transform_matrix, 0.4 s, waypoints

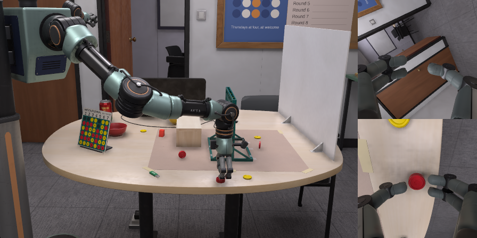R 396 -636 23, -1 0 -100, -65 -76 0, 32, tips 0 -25 130, 12 24 130, -12 24 131. L 603 461 488, 76 50 -42, -57 19 -80, 32, tips 0 25 130, 12 -24 131, -12 -24 131. Base. Camera -554 -1341 570, 69 67 -28, 70 -72 0
right matrix: 0.762 -0.647 -0.006 0.396 -0.647 -0.762 0.002 -0.636 -0.006 0.003 -1.000 0.023; gripper: 0.032; thumb: 0.000 -0.025 0.130; index: 0.012 0.024 0.130; middle: -0.012 0.024 0.131
left matrix: 0.324 -0.568 0.756 0.603 -0.842 0.190 0.504 0.461 -0.430 -0.801 -0.417 0.488; gripper: 0.032; thumb: 0.000 0.025 0.130; index: 0.012 -0.024 0.131; middle: -0.012 -0.024 0.131
base: 0.000 0.000 0.000

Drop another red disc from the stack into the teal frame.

right matrix: 0.762 -0.648 -0.005 0.396 -0.648 -0.762 -0.002 -0.636 -0.003 0.005 -1.000 0.007
left matrix: 0.325 -0.568 0.756 0.603 -0.843 0.190 0.504 0.461 -0.430 -0.801 -0.417 0.488; thumb: 0.000 0.026 0.129; index: 0.012 -0.023 0.131
